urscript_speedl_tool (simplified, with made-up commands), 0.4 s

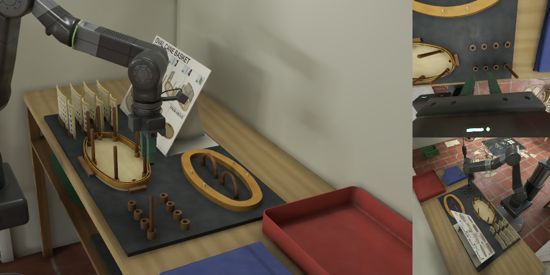R -120 643 1211, 0 100 1, 46 0 -89, 28. Base. Camera 824, 2 44 90, 100 -4 0

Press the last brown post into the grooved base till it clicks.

speedl(in_tool([-0.072, 0.217, 0.025, 0.00, 0.00, 0.00]), a=5)
rq_move(190)
set_base([0.000, 0.000, 0.000])
